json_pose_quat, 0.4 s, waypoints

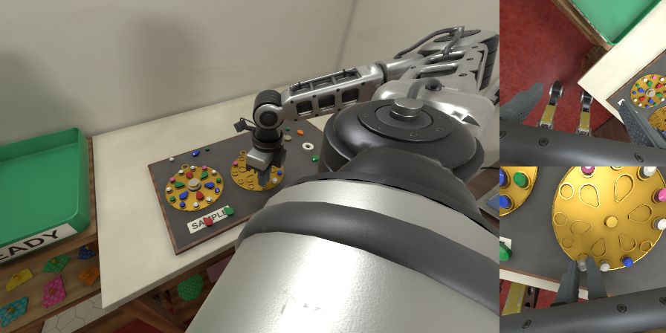R 236 -416 826, 0 0 -100, 0 -100 0, 12. L 462 -13 1089, 0 0 -100, 0 -100 0, 110. Base. Head -60 45. Camera 81 -70 1253, 35 -61 -71, -87 -50 0
{"right": {"position": [0.236, -0.416, 0.826], "rotation": [0.001, 1.000, 0.001, -0.001], "gripper": 0.012}, "left": {"position": [0.462, -0.013, 1.089], "rotation": [0.000, -1.000, 0.000, 0.000], "gripper": 0.110}, "base": [0.000, 0.000, 0.000], "head": [-1.047, 0.787]}

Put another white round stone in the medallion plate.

{"right": {"position": [0.236, -0.417, 0.813], "rotation": [0.000, 1.000, 0.001, -0.001], "gripper": 0.000}, "head": [-1.045, 0.787]}
